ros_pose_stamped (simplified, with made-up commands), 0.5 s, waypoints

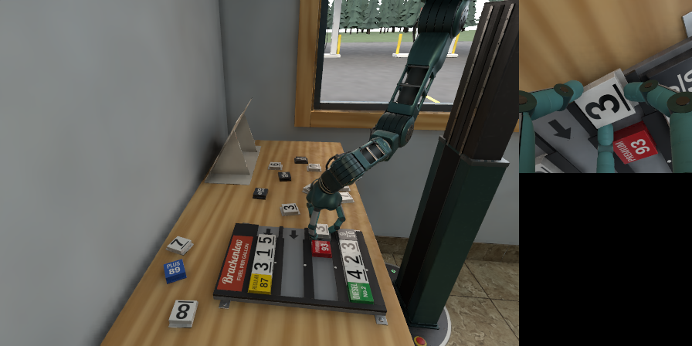R 395 292 31, 1 0 -100, -51 86 0, 51, tips 0 -35 152, 26 15 151, -31 18 152. Base. Camera 484 976 573, 12 -88 -47, -99 -13 -1
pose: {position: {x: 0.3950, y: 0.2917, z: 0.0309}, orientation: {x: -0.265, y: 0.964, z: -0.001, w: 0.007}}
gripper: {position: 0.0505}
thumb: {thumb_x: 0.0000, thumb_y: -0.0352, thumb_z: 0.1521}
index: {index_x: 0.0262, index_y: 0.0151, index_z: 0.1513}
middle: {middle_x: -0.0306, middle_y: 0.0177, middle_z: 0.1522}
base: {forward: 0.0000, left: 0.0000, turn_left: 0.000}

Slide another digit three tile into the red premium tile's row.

pose: {position: {x: 0.3951, y: 0.2949, z: 0.0305}, orientation: {x: -0.266, y: 0.964, z: 0.000, w: 0.005}}
gripper: {position: 0.0549}
thumb: {thumb_x: 0.0000, thumb_y: -0.0377, thumb_z: 0.1521}
index: {index_x: 0.0287, index_y: 0.0164, index_z: 0.1513}
middle: {middle_x: -0.0325, middle_y: 0.0192, middle_z: 0.1522}
base: {forward: -0.0001, left: 0.0000, turn_left: 0.000}
